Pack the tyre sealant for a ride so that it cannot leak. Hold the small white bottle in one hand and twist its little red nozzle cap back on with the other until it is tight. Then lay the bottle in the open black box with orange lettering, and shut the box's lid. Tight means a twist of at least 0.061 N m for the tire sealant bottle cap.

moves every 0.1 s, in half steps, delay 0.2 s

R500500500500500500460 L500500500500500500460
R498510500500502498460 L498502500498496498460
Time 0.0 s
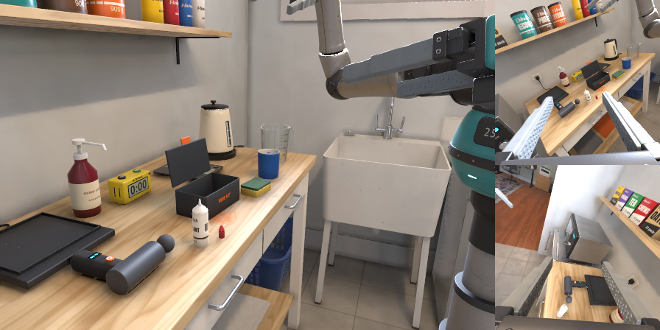C517 R512480450441535427419469550080e567523503 L537511351444525579583521551080e606553301

R494526501501506494461 L496504503498492498460
R490554500504512489500 L493508507495484495464
R486580501505518483500 L488514510490476492500
R482598501504522479500 L484516511488470490500
R480606502506526477500 L481516510490466488500
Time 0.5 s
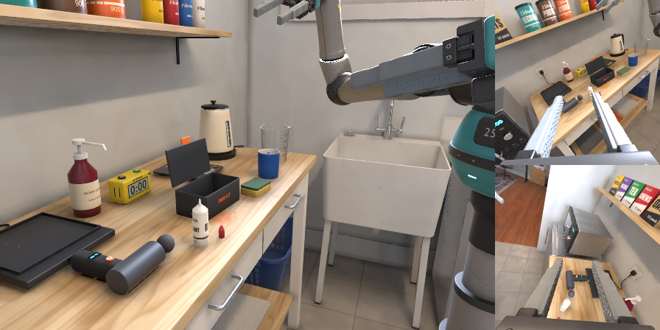C517 R510491450438542433422475557039e568530502 L535512352437531571577521560039e607552300

R480610502505526475500 L479516508490466488500
R480612502505526475500 L479514506489466486500
R480610502506524477500e532534496 L477512508491466485500
R482608501506524477500 L476512511491466485500
R482610501506526477500 L477512510493466485500
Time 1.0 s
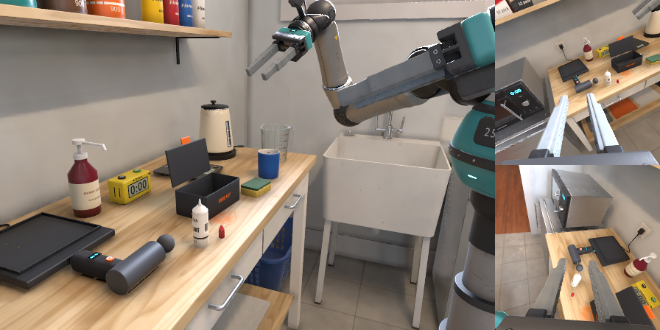C517 R504521451436559451433488574036e574543500 L529517355423545544557519580030e601545298

R482608501506526477500 L480512512495466485500e438466528
R482610501505526475500 L486516515495464483500e440458525
R482608501505526475500 L495520517495466483500e452442515
R484608501506524477500 L503522516497466482500e459436512
R486608501506524477500 L507524515499466482500e462436513
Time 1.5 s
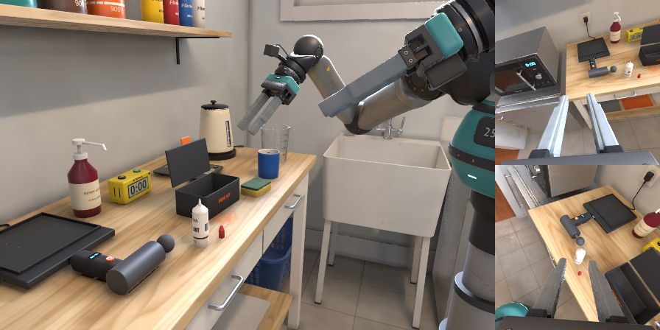C517 R499552451442576471452497588036e580546499 L525521358421559515531518593030e586533303

R486608501504526477500 L507524515499466484500e462440523
R484608501504526477500 L509522515501468484500e464450527
R484602501506524477500 L508518511501474486500e473464521
R482598499504520479500 L505512505500482490500e483470517
R479588496503516483500 L502506502499490496500
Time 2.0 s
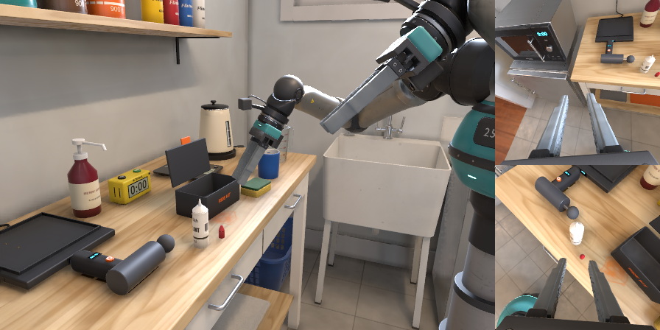C517 R495582452455589488474500597036e574544499 L527527362430571492504515599030e576518309

R479578496502514487500e470530471
R483560495502510491500
R489540496501506496500
R494520499500502498500
hold
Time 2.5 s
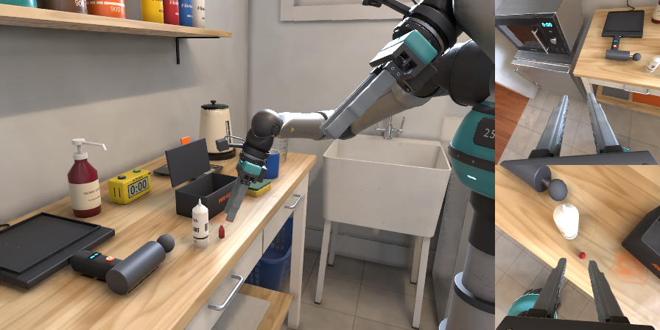C517 R490600451464593495485500599036e568549493 L527528362431572489500516599030e575516310

R500502500500500500500
hold
hold
R498502500
R497506505
R491514508
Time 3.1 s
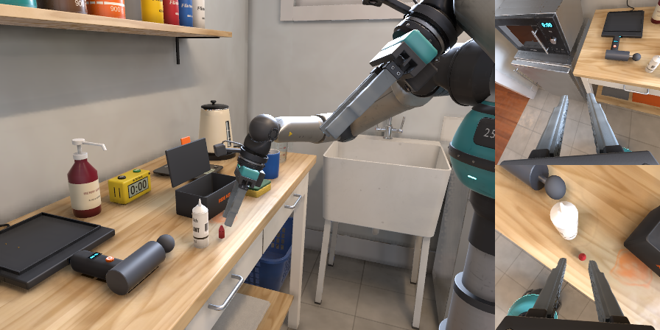C517 R490602451464593495486500599036e567550492 L527527362431572489500516599030e575516310

R487524508500500500496
R487530505
R486530503500500500496
R488524500502500500496
R494518499
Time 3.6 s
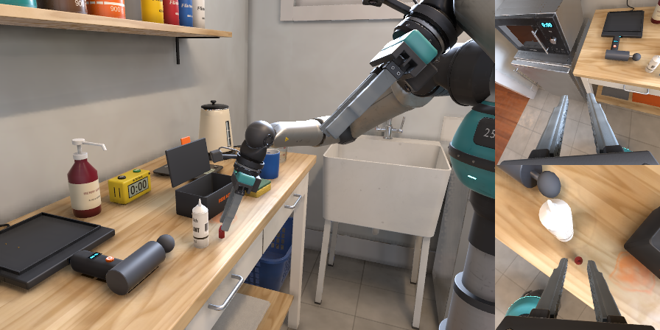C517 R487608453465593495486500599031e566552490 L527527362431572489500516599030e575516310

R498510498500500500497
hold
hold
R500498500500500500496
hold
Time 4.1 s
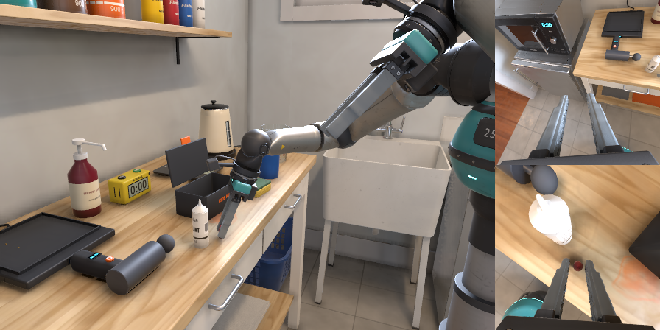C517 R486611453465594495486500599025e566554488 L527527362431572489500516599030e575516310

R498500502500500500496
hold
R500500500500500500496
hold
R500500500500500500496
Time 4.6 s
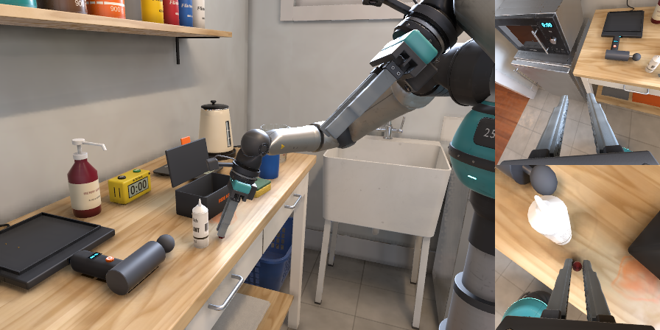C517 R486611453465594495486500599014e566554488 L527527362431572489500516599030e575516310

R500500500
R500496500
R500484500
R500466500500498500500
R500440500500496500500
R502418500500496500500
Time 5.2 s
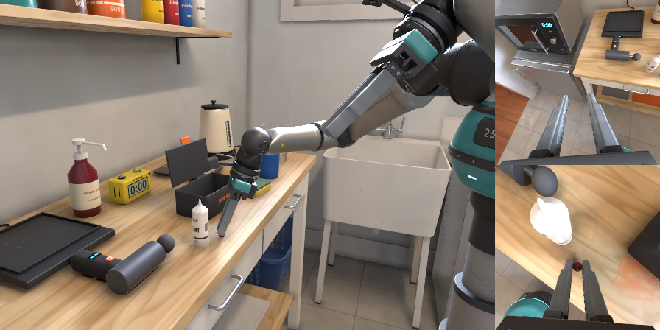C517 R486608453465594495486500599014e565552489 L527527362431572489500516599030e575516310

R502406500500496500500
R497404496500494500500
R488414488500494500500
R478434478500494500500
R465462466500494500500
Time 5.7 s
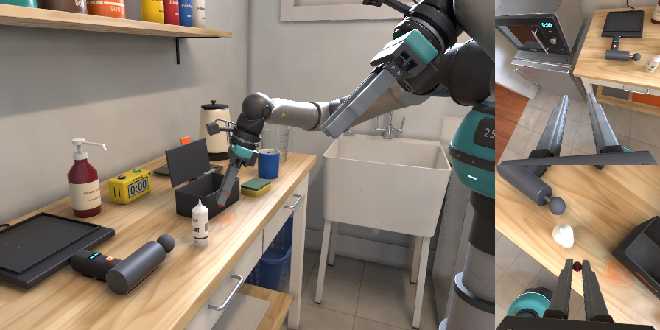C517 R485585452465593494481500598014e560542493 L527527362431572489500516599030e575516310

R458486459500494500500
R463498464500496500500
R478502478
R490502490
L500500502
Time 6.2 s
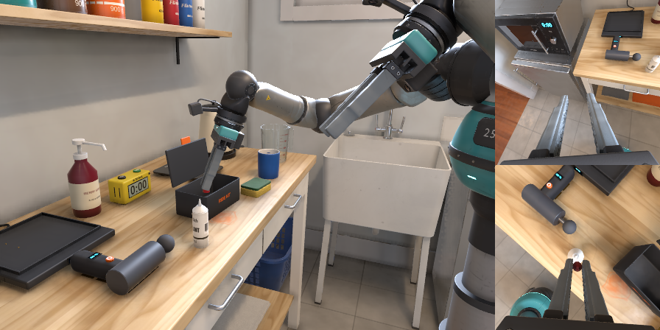C517 R476578443466594492477500597014e550543483 L527528362431572489500516599030e575516310

hold
R500500500500498500500
hold
hold
hold
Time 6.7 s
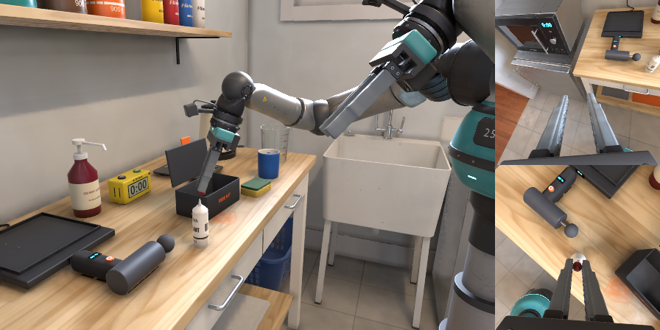C517 R476578443466594492476500597014e549543483 L527528363431572489500516599030e575516310

R498504500
R494508501
R494508501
R494508501
R496510501
R498510500
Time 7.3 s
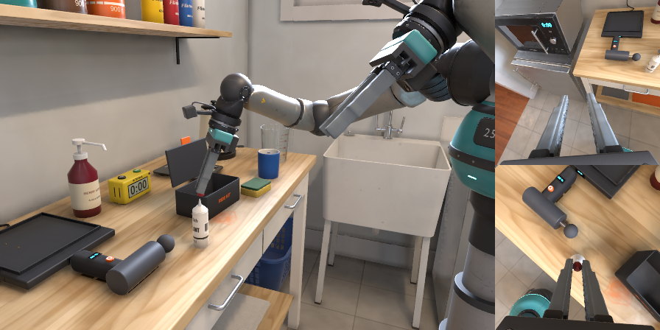C517 R475579443466594492476500597014e549544482 L527528363431572489500516599030e575516310

R500512500
R502512500
R502512500
R500510500e503510495
R500510500
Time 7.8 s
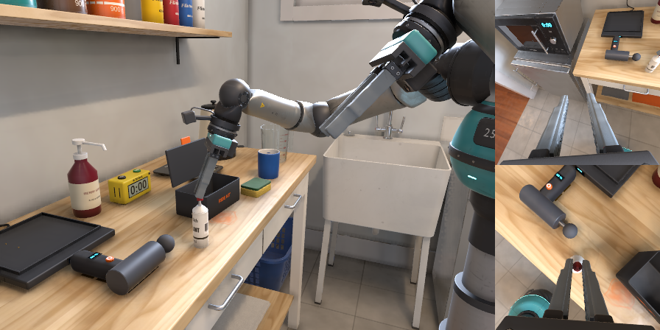C517 R474583443466594492476500597014e550545482 L527528363431572489500516599030e575516310

R500512500
R500512500
R500500500
R500500500500500498506
hold
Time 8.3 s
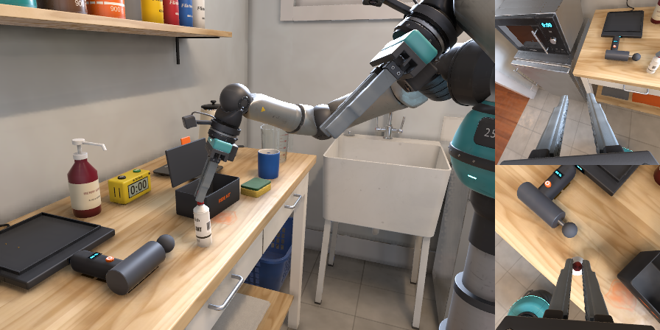C517 R474584443465593492476499597014e550546482 L527527363431572489500516599030e575516310

hold
hold
hold
R500500500500500500510
hold
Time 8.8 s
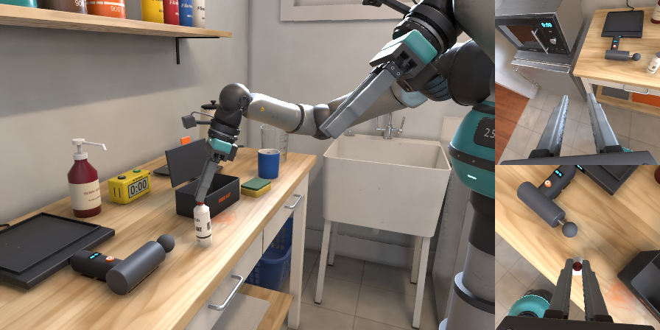C517 R474584443466594492476500597014e550546482 L527528363431572489500516599030e575516310

hold
hold
R500500500500500502536
R498500500497500507500 L498502502502494498500e496490503
R498500500496500511500 L499506504501488494500e490478512
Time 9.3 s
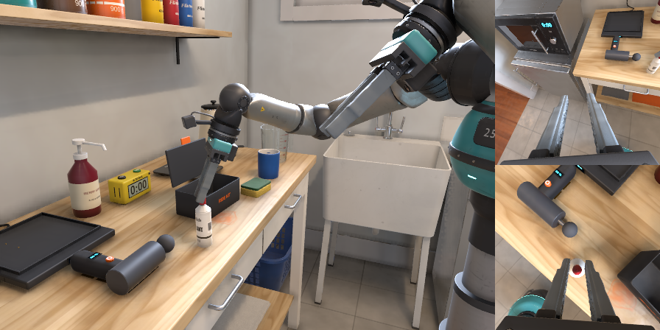C517 R474585443465593492476499597032e550546482 L527528363431572489500516599030e575516310

R498502500493500520500 L498510509502482489500e487464517
R498502498491500530500 L498514513504474487500e484450523
R498500498490498536500 L499514514505468485500e481452530
R498500500490498536500 L497516515505466485500e480460536
R496500501490498536500 L497516515507466484500e484464534
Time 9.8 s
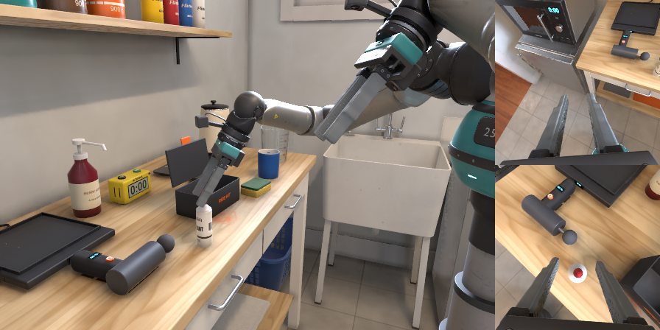C517 R474585443445583486475500597060e560548489 L526530365442579478481513597030e571506316

R498500498490498536500 L497516517509466484500e487464531
R498500498488498537500 L499516514510468486500e491462530
R498500500488498537500 L499516514510468486500e495462527
R498500500488498537500 L500514512510466486500e498462523
R496500501490498536496e562552470 L501514508510466488500e499466518
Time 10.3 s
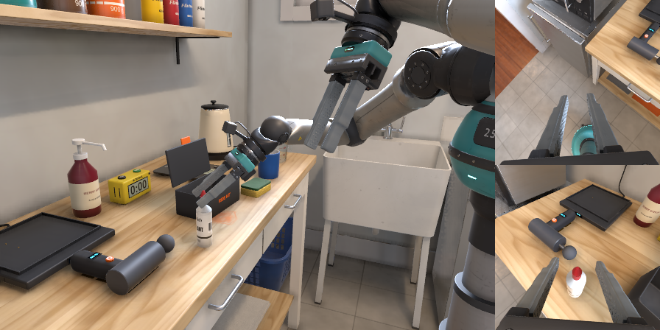C517 R473585442421557477472500596060e577556492 L525535369463588470453510587030e568496325

R496502501490498536500e559558458 L503514506512468490500e502474512
R498502500490498534500 L503514504513472492500e503480508
R500500502493500526500e535534467 L502510502509478492500e503486506
R500498500495500515500 L502506502505486495500e501492504
R500500500497500507500 L502504500504492497500
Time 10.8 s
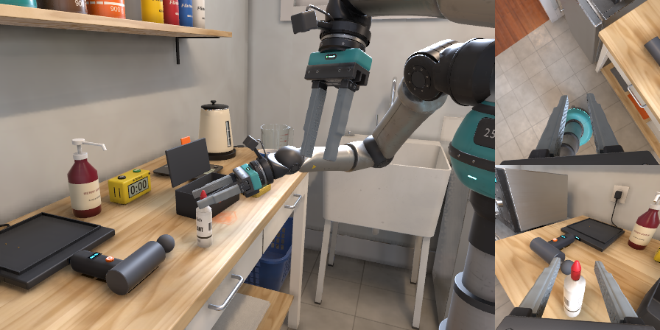C517 R473585442409529471470500595056e591568484 L526539371480594471431508572030e568489328

R500502500498500502497
R500502500500500500497 L500500500
hold
hold
hold
R504504499e507508493
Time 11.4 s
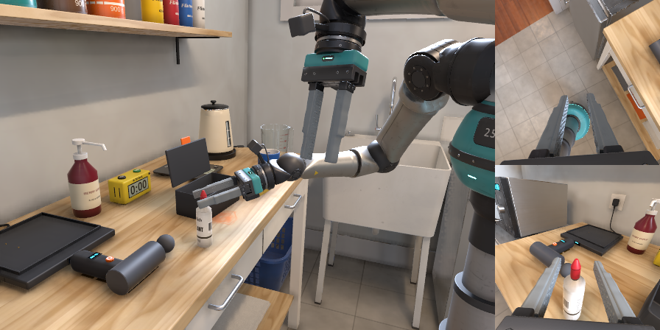C517 R473586442408526471470500595053e592569483 L526539371483594472428508569030e568489328

R508514501e514510489
R513530502e518510487
R513544502e517512485
R508554501e513514481
R504554501e505512481
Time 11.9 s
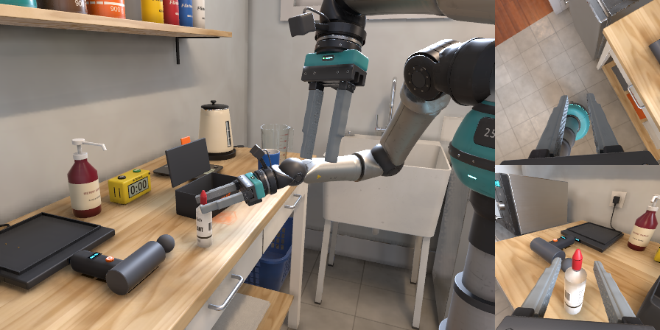C517 R475592443408526471470500595053e595571480 L526539371482594472428508569030e568489328

R500542500e499508486
R500528500e497504492
R500514500e500502498
Re500502500
R500500500
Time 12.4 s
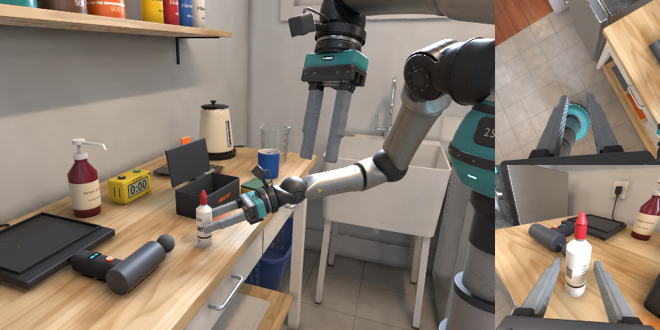C517 R476601443408526471470500595053e595573477 L526539371482594472428508569030e568489328

R500500500500500500496
hold
hold
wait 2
R500500500500500500496
hold
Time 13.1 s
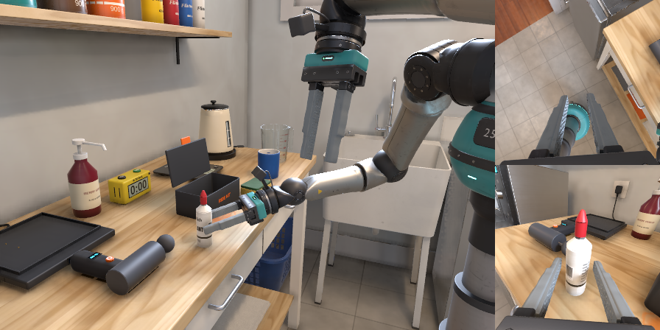C517 R476602443408526471470500595049e595573477 L526539371483594472428508569030e568489328

R500500500500500500496
hold
R500500500500500500496
hold
R500500500500500500496
